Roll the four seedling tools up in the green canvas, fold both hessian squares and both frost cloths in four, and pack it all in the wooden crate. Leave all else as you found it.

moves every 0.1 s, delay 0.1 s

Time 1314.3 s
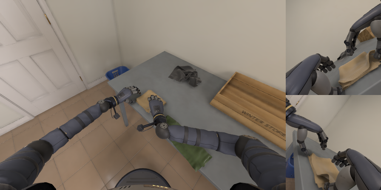C550 R513641351491579561488439578059t515510624i521584625m504584625r487585622l472587609e599608282 L488642369557570543445572457055t515488624i521418626m503418625r487418622l472416609e403610276 E500550

R503482480497500499500 L485485489499500503500
R503474481495500499500l500501500 L486478489497500505500l500499500
R502468483494500499500 L487473490495501506500
R502468485493500499500e504490509 L489473491494501507500
R502472489494500499500 L491477493495500506500
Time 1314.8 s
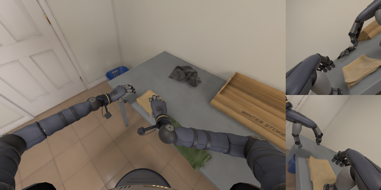C550 R515627341492584553488446583064t515507624i521586625m504587625r487587622l473589609e603605282 L481630363550577539438563453060t515491624i521416625m503416625r487415622l472413609e386589281 E500550

R501479492495500499500 L492483495496500504500
R501489495 L496491497497500502500
L499497499499500501500
R500500500
hold
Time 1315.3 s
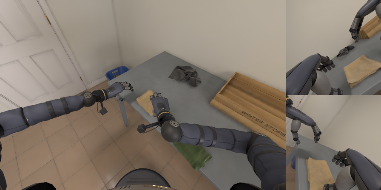C550 R515622338493587550487450586064t515507624i521586625m504587625r487587622l473589609e602603284 L478626362547581536436559451060t515491624i521416625m503416625r487415622l472413609e382578285 E500550

R500500501
R503499505499499500500 L503499499499496501500
R508499510498497499500t500501500 L507498499497492501500t500499500i500501500l500501500
R513500515497495499500i500499500m500499500l499501500 L510496499496489501500i500501500
R516500519496494499500i499500500m501500500r500499500l500499500 L512497498495486502500e512464527
R517499520496494499500t501506500i500497500m500498500l500499500 L511497497495484503500m501501500e516467527
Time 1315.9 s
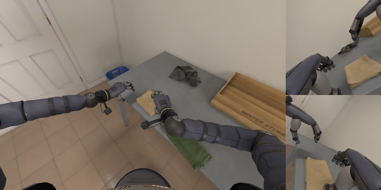C550 R519622344491588546482453586063t515507624i521586625m504586625r487587622l472589609e609597285 L481625361541583538443555440059t515491624i521417625m503416625r487415622l472414609e385565294 E500550

R517498519496494499500t501500500i500501500m500500501l500499500 L510497497495484503500m501500500r500501500
R516499518496494498500t500506500i500496500m500498500r500499500 L510497497494485503500m500501500
R515499519497494498500t500499500i500499500m500499500r500499500l499502499 L511497498494485503500
R516499519497494499500l499503499 L511497498494484503500t500499500
R516499519496494499500t500498500m500499500r500499500 L512497498494484503500l500501500e524494519
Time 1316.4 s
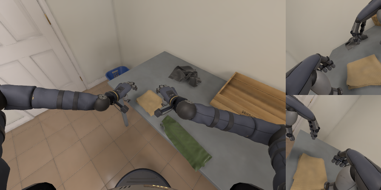C550 R528621354489592538470460587058t515511625i521583626m504585625r487585622l474583611e617586284 L487624360525589538462545420059t515490624i521417626m504417625r487416622l472414609e395557305 E500550

R516499519496493499500e510478503 L512497498495485502500t501495500i500503500m500501500e526495518
R516499519496493499500t500501500r500498500 L511497498495485502500t500499500i500501500r500501500e527496517
R516498519496494499500i500499500m500499500r500499500l499502499 L511497498495484503500
R515499518496494499500r500499500l499503498 L511496498495484503500t500501500
R516499519496494499500t500506500i500497500m500498500l499502498 L511497498494485502500
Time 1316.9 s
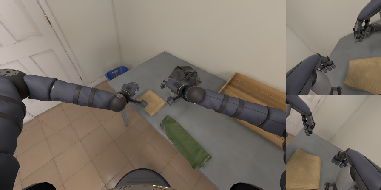C550 R536621364487594530459467585058t515510624i521584625m504584625r487584622l474583611e621577286 L491623359511593535484536408055t515488624i521418626m504417625r487417622l472415609e407556312 E500550

R516499519497494498500t500501500i501500500m500499500r500499500l499505498 L511497499494485502500l500501500
R514499518497495498500i500499500l499501499 L511497499495486503500e529500511
R513499516497495499500 L510497498496487502500e528500509
R510499512497496500500l500499500 L507497499497490502500e521500506
R507499508498497500500 L505498499498493501500
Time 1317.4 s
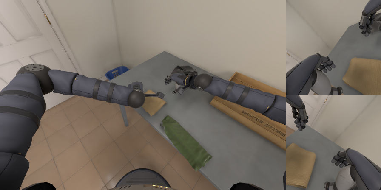C550 R545621374487597522449475582055t515512624i521582626m504582625r487583622l472585610e621568289 L497621358498597526511526404056t515488624i521418625m504417625r487417622l472416609e424557319 E500550

R503499504
hold
hold
L500500500
hold
B494500500
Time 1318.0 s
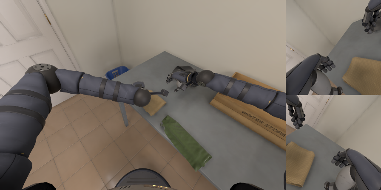C550 R546621376487597520447476581055t515512624i521582626m504582625r487583622l473585609e621567290 L498621357497597524515525404056t515488624i521418625m504417625r487417622l472416609e426557319 E500550

B484500500
L500498498500500500500 B474500500
L500497496 B464500500
B454500499
B447500499
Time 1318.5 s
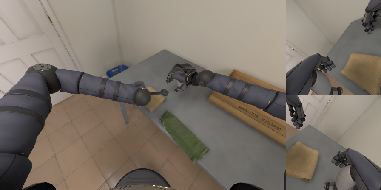C550 R546621375487597520447476581055t515512624i521582626m504582625r487583622l473585609e621567286 L498621357496597524515524404056t515488624i521418625m504417625r487417622l472416609e426557316 E500550

L500499498 B441500499
B437500500
B435500500
B435500499
B437500499
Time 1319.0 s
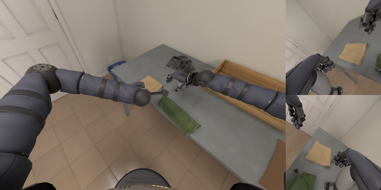C550 R546621376487597520447476581055t515512624i521582626m504582625r487583622l473585609e621567286 L498621357496597524515524404056t515488624i521418625m504417625r487417622l472416609e426557316 E500550

B441500499
R500501501 B447500500
B454500500
B462500500
B471500499
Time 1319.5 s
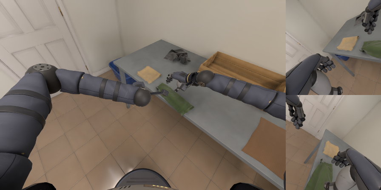C550 R546620376487597521447475581055t515512624i521582626m504582625r487583622l473585609e621567289 L498620358496597524515525404056t515488624i521418625m504417625r487417622l472416609e426557318 E500550

B482500499
hold
B500500496
B502500489
B503500480
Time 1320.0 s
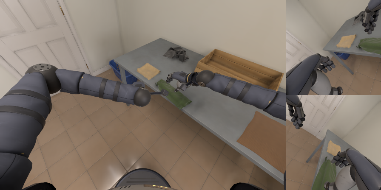C550 R546621376487597521447476581055t515512624i521582626m504582625r487583622l473585609e621567290 L498621358497597524515525404056t515488624i521418625m504417625r487417622l472416609e426557320 E500550

B504500471
R502499498 B505500463
R502500500 L502500500 B506500456
B506500449
B507500443
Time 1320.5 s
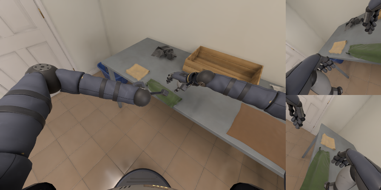C550 R546621376487597520447476581055t515512624i521582626m504582625r487583622l473585609e623567287 L498621357497597524515524404056t515488624i521418625m504417625r487417622l472416609e428557321 E500550

B508500438
R501500499 B509499433
B510499428
R501500500 B510499425
L501500500 B510499423
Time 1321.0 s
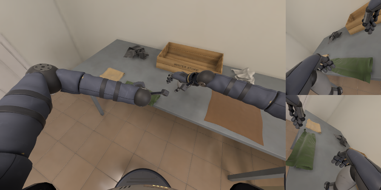C550 R546621375487597520447476581055t515512624i521582626m504582625r487583622l473585609e623567286 L498621357497597524515524404056t515488624i521418625m504417625r487417622l472416609e429557322 E500550

B510499421
B510499419
B511499419
B511499421
B510499423
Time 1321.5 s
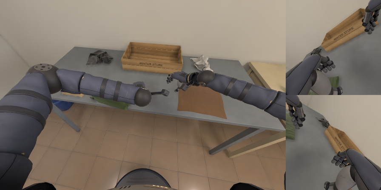C550 R546621376487597520447476581055t515512624i521582626m504582625r487583622l473585609e623567286 L499621357496597524515524404056t515488624i521418625m504417625r487417622l472416609e429557322 E500550

B509499425
B509499428
B509499432
B509499437
R499500500 B508499443
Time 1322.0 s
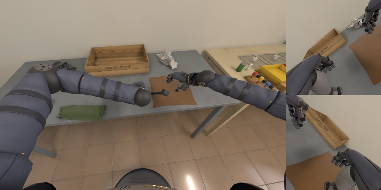C550 R546621376486597520447476581055t515512624i521582626m504582625r487583622l473585609e621567290 L499621357496597524515524404056t515488624i521418625m504417625r487417622l472416609e426557320 E500550

L499500500 B506499449
B505499456
R499499499 B505500463
B504500471
L498500500 B503500478
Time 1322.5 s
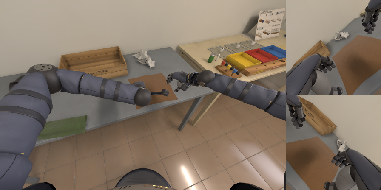C550 R546621376486597520447475581055t515512624i521582626m504582625r487583622l473585609e621567290 L498621358496597524515524404056t515488624i521418625m504417625r487417622l472416609e426557320 E500550

R498500500 L498500500 B502500486
hold
hold
hold
R498509502497500498500 L497509502496500499500
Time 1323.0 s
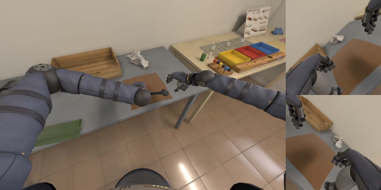C550 R546621376487597520447476581055t515512624i521582626m504582625r487583622l473585609e621567290 L498621357496597524515524404056t515488624i521418625m504417625r487417622l472416609e426557320 E500550

R497520504493500495500 L494520504491500499500
R495530506489500492500 L490530507487499498500
R493537508486499491500 L487536508485499497500e491511496
R493539508486499491500 L486540508483500497500
R494538507487500491500 L488538508484500498500
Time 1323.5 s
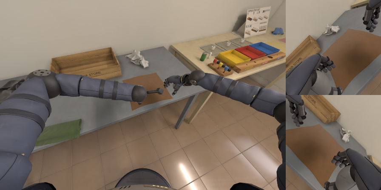C550 R544633377497600505445494583055t515512624i521582626m504582625r487583622l473585609e613569298 L494633359499600506516506402056t515488624i521418625m504417625r487417622l472416609e422562318 E500550

R496531504492500494500 L493530504490499498500
R499522501497500498500 L498522501
R501514499 L500514499500500500500
R501509498 L501509498
R502505495 L503505494
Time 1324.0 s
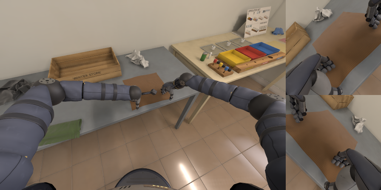C550 R543648379505599491445510583055t515512624i521582626m504582625r487583622l473585609e603575304 L491649361502599490517489402056t515488624i521418625m504417625r487417622l472416609e422569316 E500550

R503502492e507497496 L504502489
R505502489 L505502486m500501500
R505502488 L505502485i500501500e502499501
R505502488 L506502485
R505502488i500501500 L506502485
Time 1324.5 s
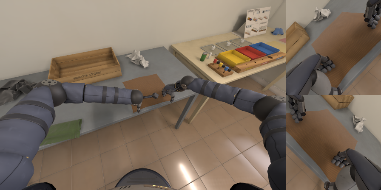C550 R544649375505600492445509583055t515512624i521582625m504582625r487583622l473585609e606574302 L493649356502600491517491402056t515488624i521417625m504418625r487417622l472416609e423570317 E500550

R505502488m500499500 L505502485
R505501489 L505501485i500502500
R504498491499500499500i501499500 L504499488
R503495493t500501500i501500500r500498500l500498500 L503495491
R502491496501500501500t500500499i500499500r500499500l500499500 L502491494501500500500
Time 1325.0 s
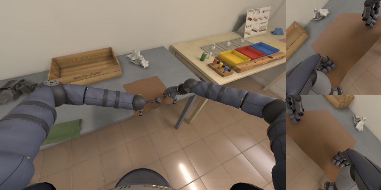C550 R547649369506599492445510583055t515512624i521582625m504582625r487583622l473585609e611573298 L496649348502600490517490402055t515488625i521419625m504418625r487417622l472416609e424571316 E500550

R503488496503500502500t500501500r500497500l500497500 L501488495504500501500t500499500i500501500r500504500l500503500
R506491494508500505500r501500500l500501500 L501491492509500502500i500499500r500501500l501500500
R508496491513500508500r501500500l500501500 L501496488514500503500i500501500l500499500e506502501
R510498488514500510500i500499500r500501500 L501498487516500503500i500499500r500499500l500499500e510504501
R510498489514500510500t500501500l500499500 L502498487517500503500t500499500i500501500e512507501
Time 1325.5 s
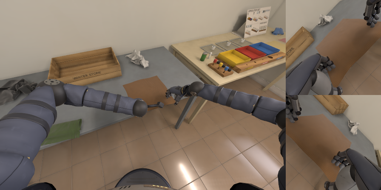C550 R550645366497600506445493583054t515513624i521582625m504582625r488581622l473584609e621574288 L497645344498600507517507402054t515488624i521419625m504418625r487418622l472416609e426571317 E500550

R509499489514500510500t499500500m500499500 L501499487517500503500i501500500m500501500e514511500
R508499489514500510500t500501500m500499500r500499500 L500499487517500503500i500501500m501500500r500501500e515511500
R508498490513500509500t500500499i500499500 L500499488516500502500m500501500
R508499491512500508500t501500500 L501499489514500502500e511516496
R507500493510500506500t500499500 L501499492511500502500e507517495
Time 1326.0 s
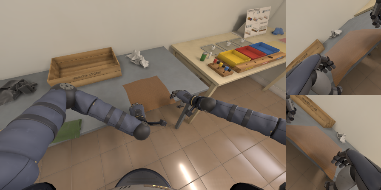C550 R554643361479592532449462577052t515514624i521581625m504581625r488581622l473583609e627582270 L497644338494592538515538409053t515487624i521420625m504419625r487419622l472417609e433578316 E500550

R505500495506500504500 L500500495507500502500e504513496
R502500498503500502500 L500501497504500501500e502508497
hold
hold
L500500500
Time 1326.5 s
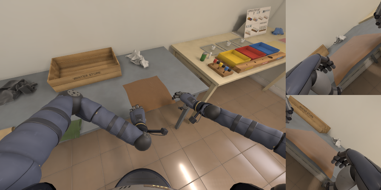C550 R555643359474588539451453574052t515513624i521580625m504581625r488581622l473583609e628586265 L497643336492588547515547413052t515487624i521420625m504419625r487419622l472417609e434582315 E500550

R500501501i500501500m500501500r500501500l500501500 L500500501t500501500i500499500m500499500r500499500
R498504504501500500500 L498504503
R496508507502500501500t500497500i500503500m500502500r500503500l500503500 L496509506501500500500t500503500i500497500m500497500r500497500l500498500e495508496
R495513511502500502500m500502500 L495513510503500501500m500498500e492515492
R493516514502500502500t500496500i500503500m500503500r500504500l500503500 L495516513503500501500t500504500i500496500m500497500r500496500l500496500e492516491
R493517516503500501500 L494517513503500500500e495512493
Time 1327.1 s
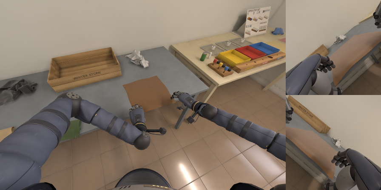C550 R554647363472587541452451572057t515511624i521583625m504583625r488583622l473586609e625590266 L496647339492587548514549414057t515489624i521417625m504417625r487417622l472415609e432585313 E500550

R493517516503500501500t500499500m500501500r500501500 L494516513503500500500t500501500i500499500m500499500r500499500l500499500
R493510515500500500500l500499500 L495510514501500500500
R494503515498500499500t500502500r500498500l500498500 L495504514498500499500r500502500l500503500
R495500513498501498500t500507500i500497500m500498500 L495500513497500499500t500494500i500503500m500502500l500502500
R496500510498501498500t500504500m500497500r500497500l500498500 L495500510497500500500t500497500m500503500r500503500l500502500
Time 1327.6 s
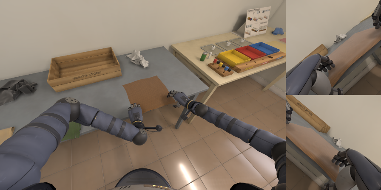C550 R550653372472586542452450572059t515510624i521584625m504584625r488584622l473586609e617595275 L493654348492586550515550415060t515491624i521415625m504416625r487415622l472414610e429587311 E500550

Rt500504500m500499500r500496500l500496500 L497499504t500497500m500501500r500504500l500503500
R501499500t501509500i500495500m500497500r500493500l500494500 Lt501491499i500505500m500503500r500506500l500506500
R502499497t500503500i500495500m500495500r500495500l500496500 L501499498t500496500i500505500m500505500l500504500
Rt500503500i500495500r500495500l500496500 L500499497t500496500i500505500r500505500l500503500
R501499498t499501500i500495500m500495500r500496500l500496500 L500499497t499498500i500505500m500505500r500504500l500504500
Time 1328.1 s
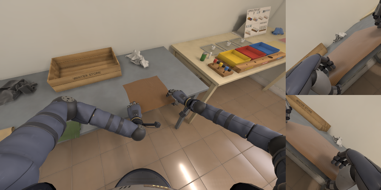C550 R549653373474587541452451573045t516519624i521578625m504580625r488578622l473580609e617594276 L492653349491587548515549414047t516482624i521421625m504420625r487422622l472420610e428586311 E500550

R501499498t500503500i500495500m500495500r500495500 L500500498t500497500i500505500m500505500r500505500
R501500498t500504500i500495500m500495500r500496500l499496500 L500500498t500496500i500505500m500505500r500505500l500504500
R502500498t500504500i500495500m500495500r500495500l499496500 L500499497i500505500m500505500r500505500l500504500
R502499498t500504500i500495500m500495500r500496500l500496500 L500499497t500496500i500505500m500505500r500505500l500504500
R501499498t500504500i500495500m500495500r500495500l500495500 L501499497t500496500i500505500m500505500r500505500l500505500
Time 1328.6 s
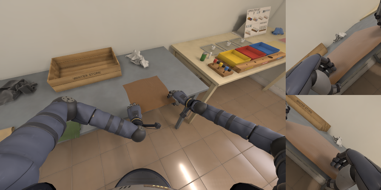C550 R550653372474587541452451573034t515522624i521570626m504572625r488571622l472574609e618593275 L492653348491587548515549414035t515479624i521429625m504428625r487429622l472426610e428587311 E500550

R501499497t500504500i500495500m500495500r500496500l500495500 L501499497t500496500i500505500m500505500r500504500l500505500
R502499497t500504500i500494500m500495500r500495500l500495500 L500499497t500496500i500505500m500505500r500505500l500505500e502498501
R502499497501499501500t500504500m500495500r500495500l500494500 L500499497502500500500t500496500i500505500m500505500r500505500l500506500e503499501
R502498497503499503500t500504500i500494500m500495500r500495500l500494500 L501498496504500500500t500492500i500506500m500505500r500505500l500506500
R502497496505500504500t500504500m500495500r500495500l500495500 L501498495506500501500t500495500i500505500m500505500r500504500l501506500
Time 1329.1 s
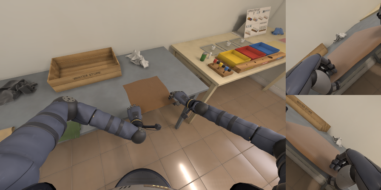C550 R551653371473587541452450572020t515528624i521562626m504564625r488563622l472566609e619593274 L492653346492587549515550414021t515473624i521437626m504436625r487437622l472434610e429587311 E500550

R502497496506500504500t500505500i500495500m500495500r500495500l500494500 L501498495507500501500t500496500i500506500m500505500r500505500l501506500
R502499497504500502500t500505500m500495500r500496500 L501498496505500501500t500495500m500505500r500504500
R502500498503500501500t499505500i500494500m500495500r500495500l500494500 L500499497503500501500i500506500m500505500r500506500l500506500
R501499499t499505500i500494500m500495500r500495500l500494500 Lt500495500i500506500m500506500r500506500l500506500
R500500498501500501500t500505500i500493499m500494500r500495500l500494500 L500500499501500500500t500495500i500507499m500506500r500506500l500506500
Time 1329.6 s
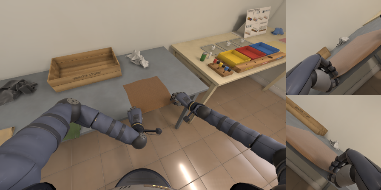C550 R552651370468582548454442568005t515535625i521555626m504556626r488556622l472557610e618598268 L492651344490582557514558420006t515465625i521445626m504444626r487444622l473443610e431589311 E500550

Rt500506500i500493498m500494500r500495500l500494500 Lt500494500i500508498m500506500r500506500l500506499
Rt500506499m500493499r500495500 Lt499493499i500505498m500506499
Rt500507499i500497499m500497499 Lt499491499m500505499
Rt501513496i499492497m501495497 Li499505499m500502499
Rt502521492i498488495m501493496 Lt501488495i498509497m501504497
